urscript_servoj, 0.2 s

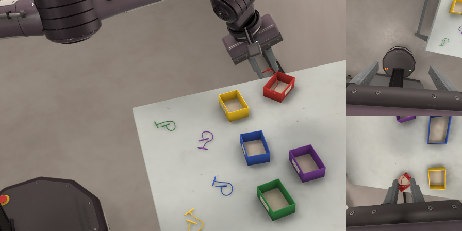R joints 105 36 -116 57 -62 10 31, 704 -342 143, 36 -2 -93, -93 11 -36, 24. L joints 156 -6 -135 95 -27 61 -159, 441 -49 297, 0 0 -100, 0 -100 0, 110. Torso joints 734. Camera 299 -1149 887, 16 70 -69, 94 -32 -10
servoj([1.8255, 0.6327, -2.0244, 0.9999, -1.0835, 0.1737, 0.5495]) # right
rq_move(199) # right
servoj([2.7271, -0.1100, -2.3484, 1.6609, -0.4661, 1.0616, -2.7792]) # left
rq_move(0) # left
set_torso([0.734])

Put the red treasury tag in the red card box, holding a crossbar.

servoj([1.7804, 0.5353, -2.0195, 0.8805, -1.0215, 0.1661, 0.5304]) # right
rq_move(210) # right
servoj([2.7273, -0.1106, -2.3469, 1.6606, -0.4663, 1.0622, -2.7781]) # left
